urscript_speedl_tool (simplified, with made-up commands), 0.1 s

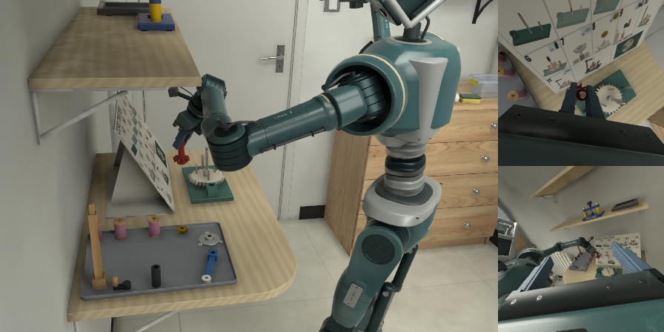R 286 157 1608, -76 7 -65, -64 12 76, 110. L -173 538 1273, -43 86 25, 50 0 87, 17. Base. Camera 729, 2 43 90, 100 -4 0

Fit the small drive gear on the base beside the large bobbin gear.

right: speedl(in_tool([0.000, 0.000, 0.000, 0.00, 0.00, 0.00]), a=5)
right: rq_move(0)
left: speedl(in_tool([0.082, 0.215, 0.022, -0.25, 0.11, 0.40]), a=5)
left: rq_move(255)
set_base([0.000, 0.000, 0.00])
